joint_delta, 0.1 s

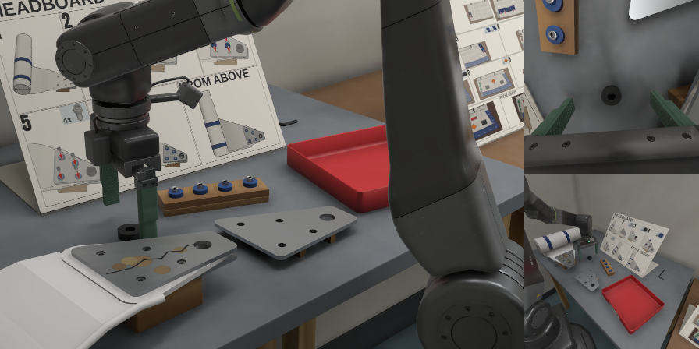R joints -43 24 89 0 67 -50, 429 253 43, 0 0 -100, -100 -4 0, 110. Torso joints 319. Base. Camera -519 575 530, 81 -44 -40, -47 -88 1

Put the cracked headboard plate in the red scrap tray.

R489465479500556511500
